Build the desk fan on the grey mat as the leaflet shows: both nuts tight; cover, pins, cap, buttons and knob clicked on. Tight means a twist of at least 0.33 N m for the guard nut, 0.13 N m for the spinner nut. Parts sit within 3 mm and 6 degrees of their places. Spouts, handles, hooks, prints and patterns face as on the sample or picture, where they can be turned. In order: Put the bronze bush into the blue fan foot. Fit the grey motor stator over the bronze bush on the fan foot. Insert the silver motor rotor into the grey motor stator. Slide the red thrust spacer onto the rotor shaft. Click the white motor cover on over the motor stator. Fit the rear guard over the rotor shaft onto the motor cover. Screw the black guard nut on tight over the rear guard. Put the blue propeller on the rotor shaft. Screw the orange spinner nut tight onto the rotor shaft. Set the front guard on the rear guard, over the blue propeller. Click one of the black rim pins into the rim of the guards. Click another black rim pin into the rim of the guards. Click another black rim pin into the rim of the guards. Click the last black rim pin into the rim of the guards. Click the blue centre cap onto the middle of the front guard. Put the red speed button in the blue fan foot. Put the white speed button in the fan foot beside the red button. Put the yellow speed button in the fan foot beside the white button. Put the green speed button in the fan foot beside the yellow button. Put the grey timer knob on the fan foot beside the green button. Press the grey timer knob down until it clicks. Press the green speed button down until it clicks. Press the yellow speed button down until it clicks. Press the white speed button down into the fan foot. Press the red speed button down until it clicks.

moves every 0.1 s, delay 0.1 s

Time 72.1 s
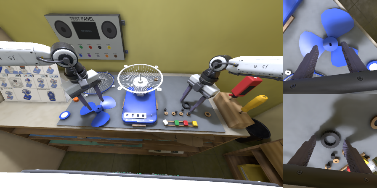C550 R564620328481598490547500412068e614526276 L438605320500600500435500424059e381517276

R500500500500500500460
R500500500500500500490
R500496500500500500490
R500490500500500500490
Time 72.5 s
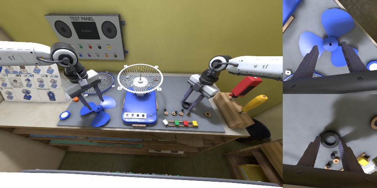C550 R564619328482598490547500412047e614526275 L438605320500600500435500424059e381517276

R498478501
R495465501500501500500
R489457503500503500500
R482455506500505500500
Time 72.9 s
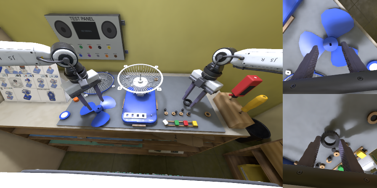C550 R562608329481598491545500411047e614521274 L438605320500600500435500424059e381517276

R474456507499507500500
R468459509499507500500
R465463511500507500500e477479512
R462467511500507500500e474479513
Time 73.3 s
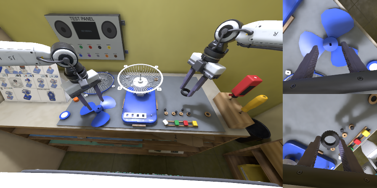C550 R550589332481598492536500407047e606512278 L438605320500600500435500424059e381517276

R459469512500507500500
R457472513500507500500
R456476513500507500500
R454478513501507501500
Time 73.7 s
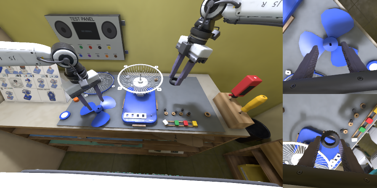C550 R532576338481598494526499403047e591505285 L438605320500600500435500424059e381517276

R453481513501507501500
R452483514500507501500
R453488514500507500500
R455493513501506500500
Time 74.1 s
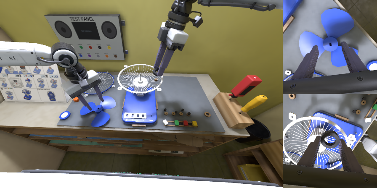C550 R511567343480598496515499401047e572503291 L438605320500600500435500424059e381517276

R462500511501504500500
R472509508
R484513505501501501500
R494511503
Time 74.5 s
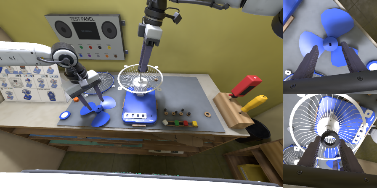C550 R496569347480598497510499401047e560506294 L438605320500600500435500424059e381517276

R500507500
R501504500
hold
hold
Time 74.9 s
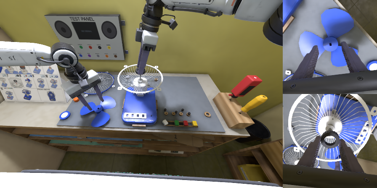C550 R495572348479598498510500400047e560507294 L438605320500600500435500424059e381517276

hold
R499506500 L500504500
R499513501 L500509500
R499522501 L500516500
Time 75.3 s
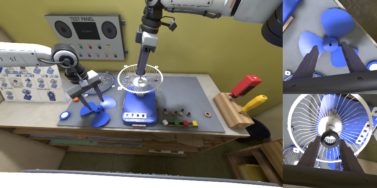C550 R495574348479598498510500400047e560508295 L438607320500600500435500424059e381518277

R499527502 L500521500
R500525501 L500520500
R500519500 L500516500
R500512500 L500511500
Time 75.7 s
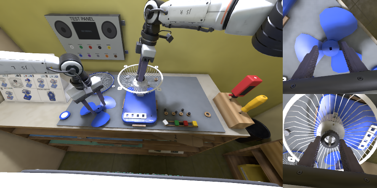C550 R495585348479598498510500400047e561512296 L438616320500600500435500424059e381521279

R500507500 L500507500
R500506500
hold
L500501501
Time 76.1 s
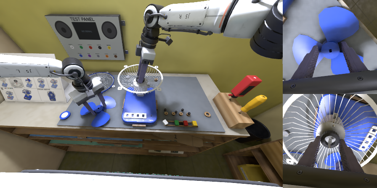C550 R494586349479598499510501400047e561513296 L438617320500600500435500424059e382522279

hold
R501505500499500499512
hold
hold
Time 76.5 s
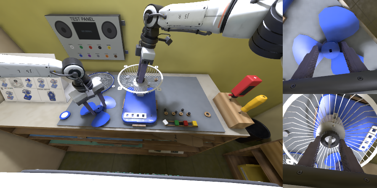C550 R494586348480598498510500400047e561513297 L438618320500600500435500424059e382522279

hold
hold
R500498500501500499500
R500498500501500497500
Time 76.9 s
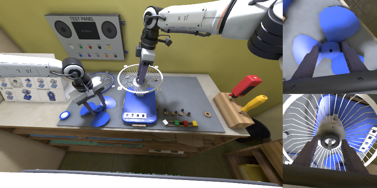C550 R495587348481598498510500400059e560513296 L438617320500600500435500424059e382522279

R500498500500500495500
R501499500500500493500
R501499500501500493500
R501498500501500493500
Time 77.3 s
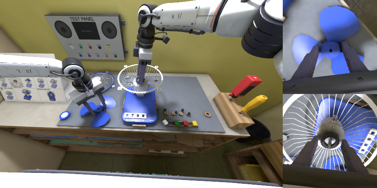C550 R495586348490599499510500400059e555512296 L438618320500600500435500424059e382522279

R501498500501500493500
R501499501501500494500
R501499500501500495500
R500499500500500497500
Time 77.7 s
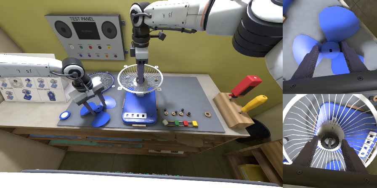C550 R495586348499600500510500400059e549511295 L438618320500600500435500424059e382522279

R500501500
R500503500
hold
hold
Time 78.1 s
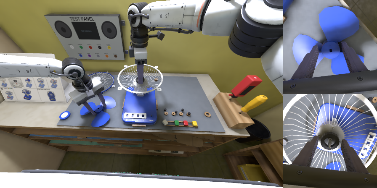C550 R495586348500600500510500400059e548512295 L438618320500600500435500424059e382522279

hold
R500500500500500500460
R500500500500500500460
R500500500500500500460
R500500500500500500460
R500500500500500500490
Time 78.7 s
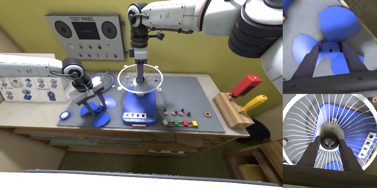C550 R495586348500600500510500400047e548512295 L438618320500600500435500424059e382522279

R500500500500500500490
R500501500500500500490
hold
R500502500500506500500
R500502500500516500500
R500502500500526500500 L500500500
R500502500500533499500
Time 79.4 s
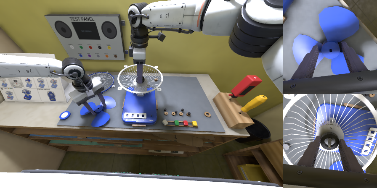C550 R495586348500600500487500401047e548511295 L438618320500600500435500424059e382522279

R499502500500533500500e495494497
R500502501500527500500
R500502500500518500500
R500502500500509500500
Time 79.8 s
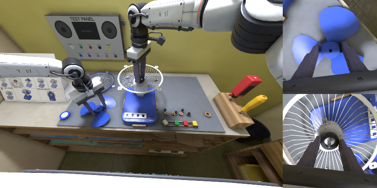C550 R495586348500600500450500414047e547509294 L438617320500600500435500424059e382522279

hold
hold
R500502500500500500512
hold
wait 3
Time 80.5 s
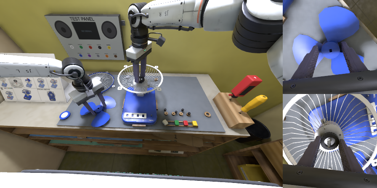C550 R495586348500600500447500415047e547509294 L438617320500600500435500424059e382522279

hold
R500500500
R500499500
R500498500500497500500
R500499500500484500500
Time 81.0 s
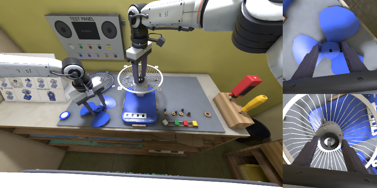C550 R495586348500600500448500415059e547509294 L438617320500600500435500424059e382522279

R500500501500469500500
R500500500500457499500
R500500500500449499500
R500500500500447500500
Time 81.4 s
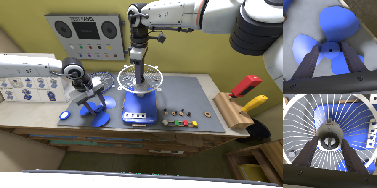C550 R495586348500600500498500400059e547511295 L438617320500600500435500424059e382522279

R500500500500447500500
R500500500500446500500
R500500500500446500500
R500500500500446500500
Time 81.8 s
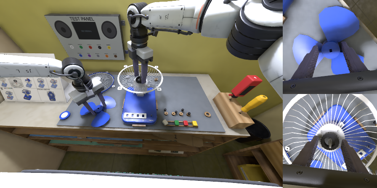C550 R495586348500600500572500430059e549514296 L438617320500600500435500424059e382522279

R500500500500446500500
R500500500500447500500
R500501500500447500500
R500500500500446500500
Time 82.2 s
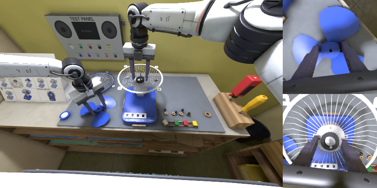C550 R495586348500600500600500505059e550516297 L438617320500600500435500424059e382522279

R500500500500446500500
R500500500500447500500
R500500500500447500500
R500500500500446500500e501501500
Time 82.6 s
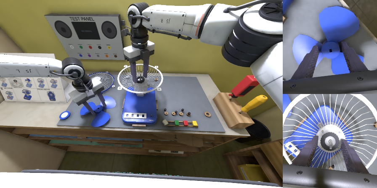C550 R495586348500600500564500576059e551518298 L438617320500600500435500424059e382522279

R500500500500446500500
R500500500500446500500
R500500500500447500500
R500500500500447499500
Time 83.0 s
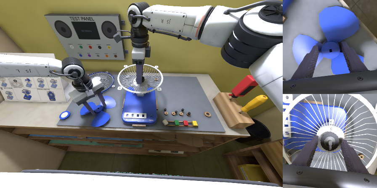C550 R495586348500600500487500599059e552520298 L438617320500600500435500424059e382522279

R500501500500446499500
R500500500500446500500
R500500500500447500500
R500500500500447500500
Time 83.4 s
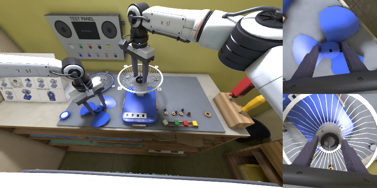C550 R495586348500600500419500558059e552521298 L438617320500600500435500424059e382522279

R500500500500446500500
R500500500500446499500
R500500500500448499500
R500500500500455500500
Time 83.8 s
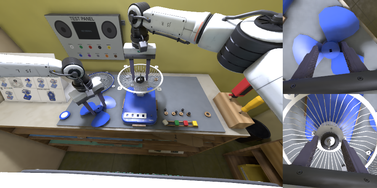C550 R495586348500600500402500480059e552523299 L438617320500600500435500424059e381522279

R500500500500466500500
R500500500500481500500
hold
hold
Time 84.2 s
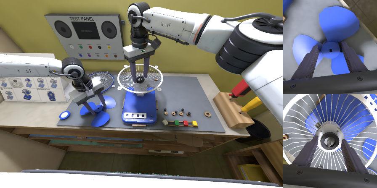C550 R495586348500600500419500442059e552523299 L438617320500600500435500424059e381522279

hold
R500500500500500500460
R500500500500500500460
R500500500500500500460
hold
R500500500500500500460
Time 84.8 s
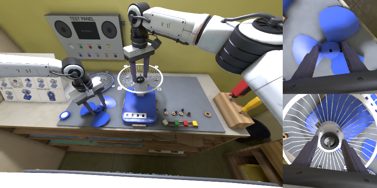C550 R495586348500600500419500442046e552523299 L438617320500600500435500424059e382522279

R497503497499500500469
hold
hold
hold
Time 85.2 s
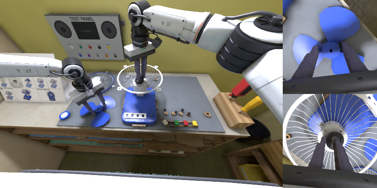C550 R496584349501600502418502443018e552523299 L438617320500600500435500424059e381522279

hold
hold
hold
hold
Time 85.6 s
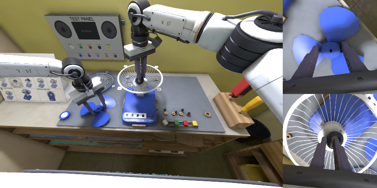C550 R497584350502600502418502443018e552523299 L438617320500600500435500424059e381522279

hold
R494506495
hold
hold
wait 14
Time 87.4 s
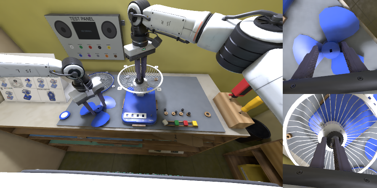C550 R497585350502600502418502443018e551523299 L438617320500600500435500424059e381522279

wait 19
R494507495
R494509495
R494509495498508502500
R494510495498523502500
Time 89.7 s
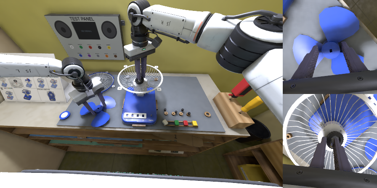C550 R497585350502600502417502444018e552523299 L438617320500600500435500424059e381522279

R494510495498537502500e499500500
R494510494497549502500
R494509496498554502500
R495510497498555502500
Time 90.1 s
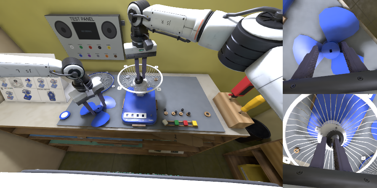C550 R497584350502600502400502498019e551521299 L438617320500600500435500424059e381522279

R494511495498558503500
R494511497499558502500
R493510499499557503500
R493510500499556503500
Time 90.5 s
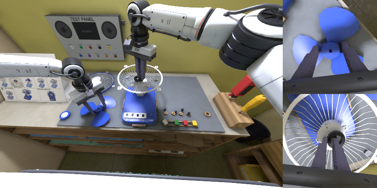C550 R497584349503600501431501573014e551520299 L438617320500600500435500424059e381522279

R493510501500555504500
R494510502501555504500
R494510503502555503500
R495510504502555503500e504497500
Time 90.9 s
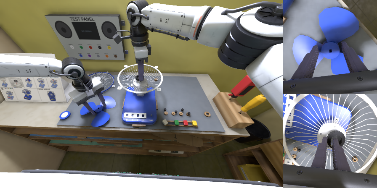C550 R496584348502600499507501600014e549519298 L438617320500600500435500424059e381522280

R496510504503555502500
R496510505503556501500
R497510505503556501500
R498510505503555500500
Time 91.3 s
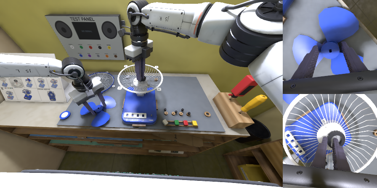C550 R495584348501600497578501562014e549517298 L438617320500600500435500424059e381522279

R499510505503555499500
R500510505503555499500
R501510504503555499500
R502510503502555498500
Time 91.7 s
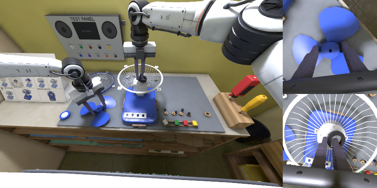C550 R495584348498600499599502486014e550515297 L438617320500600500435500424059e381522279

R502510503501555497500e495495498
R502510502500556497500e493494497
R503510501499556497500
R503510500499555497500
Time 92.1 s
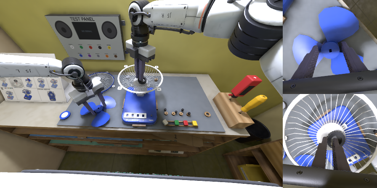C550 R495584349498600501556502417014e550512296 L438617320500600500435500424059e382522279

R503510499498555497500
R502510498498555498500
R502510497498550498500
R501510497497541499500
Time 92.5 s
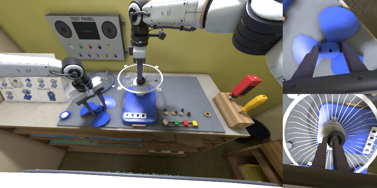C550 R495584350499600503479502402014e548509295 L438617320500600500435500424059e382522279

R500510496497528499500
R500510496497513499500
hold
hold
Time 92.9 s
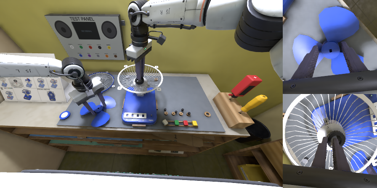C550 R495584350499600503448502415014e548509294 L438617320500600500435500424059e381522279

R499510495497500499540
R499510495497500499540
R499510495497500500540
R500510495497500500540
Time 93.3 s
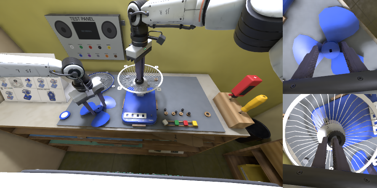C550 R495584350500600503448502415014e548508294 L438617320500600500435500424059e381522279

R500509497497500499535
R500501500499500500500
hold
hold
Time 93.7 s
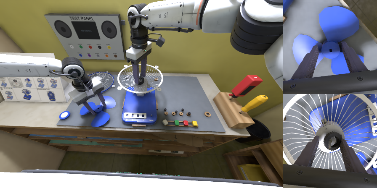C550 R495587348500600500448500415059e547510295 L438617320500600500435500424059e382522279

R500499500
R500496500
R500492500500498500500
R500494500500484500500
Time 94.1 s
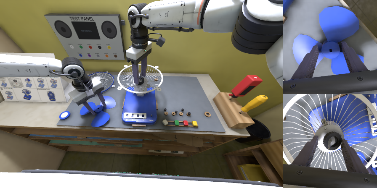C550 R495586348500600500448500415059e547509294 L438617320500600500435500424059e382522279

R500499500500468500500
R500501501500457500500
R500501500500450499500
R500500500500447499500
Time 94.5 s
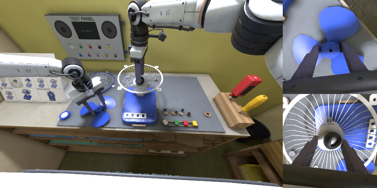C550 R495585348500600500498500400059e548511295 L438617320500600500435500424059e381522279

R500500500500446500500
R500500500500446500500
R500500500500447500500
R500501500500447500500
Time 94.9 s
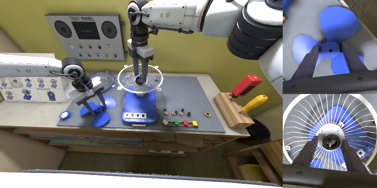C550 R495584348500600500572500430059e549514296 L438617320500600500435500424059e381522279

R500501500500446500500e501502501
R500500500500446500500
R500499500500447500500
R500500500500447500500
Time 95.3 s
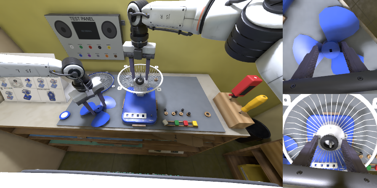C550 R495585348500600500600500505059e550515297 L438617320500600500435500424059e382522279

R500501501500446500500
R500500500500446500500
R500500500500446500500
R500501500500446500500
